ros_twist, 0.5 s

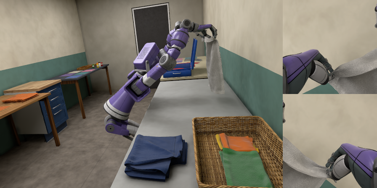R 671 -205 530, 55 4 -83, 83 0 55, 3, tips 13 41 123, 22 57 126, 4 59 126, -13 52 122. L 671 6 532, 56 0 -83, -83 0 -56, 0, tips 18 -43 123, 21 -60 126, 4 -55 125, -13 -52 121. Base. Camera 169 -1711 608, -4 96 -28, 99 0 -12

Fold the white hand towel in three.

right_twist: {linear: {x: 0.000, y: 0.000, z: 0.000}, angular: {x: 0.00, y: 0.00, z: 0.00}}
right_gripper: {position: 0.000}
right_thumb: {thumb_x: 0.000, thumb_y: 0.000, thumb_z: 0.000}
right_index: {index_x: 0.000, index_y: 0.000, index_z: 0.000}
right_middle: {middle_x: 0.000, middle_y: 0.000, middle_z: 0.000}
right_ring: {ring_x: 0.000, ring_y: 0.000, ring_z: 0.000}
left_twist: {linear: {x: -0.001, y: 0.000, z: 0.000}, angular: {x: 0.00, y: 0.00, z: 0.00}}
left_gripper: {position: 0.000}
left_thumb: {thumb_x: 0.000, thumb_y: 0.000, thumb_z: 0.000}
left_index: {index_x: 0.000, index_y: 0.000, index_z: 0.000}
left_middle: {middle_x: 0.000, middle_y: 0.000, middle_z: 0.000}
left_ring: {ring_x: 0.000, ring_y: 0.000, ring_z: 0.000}
cmd_vel: {linear: {x: -0.071, y: -0.108}, angular: {z: -0.330}}
